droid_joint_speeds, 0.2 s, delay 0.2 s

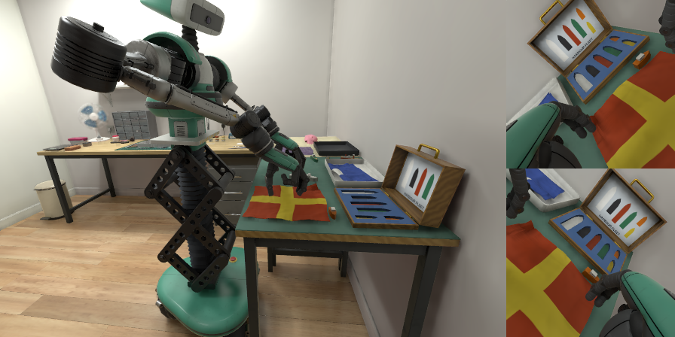R joints 69 92 -98 131 34 -39 57, 376 -298 84, 1 0 -100, 99 16 1, 65, tips 15 7 125, 24 87 125, 6 87 125, -10 41 66, -21 39 60. L joints 50 14 -80 109 13 -90 73, 385 -93 86, 1 0 -100, -98 18 -1, 66, tips 15 -6 124, 24 -87 125, 6 -87 125, -10 -40 66, -21 -39 60. Torso joints 314. Base. Camera 378 -902 347, -14 94 -30, 99 14 -4

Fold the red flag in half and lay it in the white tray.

[-0.15, -0.19, -0.13, -0.24, -0.42, 0.17, 0.31, 0.32, 0.000, 0.000, 0.000, 0.000, 0.000, 0.000, 0.000, 0.000, 0.000, 0.000, 0.000, 0.000, 0.000, 0.000, 0.000, -0.06, -0.02, -0.19, -0.21, -0.12, 0.22, 0.15, 0.31, 0.000, 0.000, 0.000, 0.000, 0.000, 0.000, 0.000, 0.000, 0.000, 0.000, 0.000, 0.000, 0.000, 0.000, 0.000, -0.001, 0.000, 0.000, 0.00]
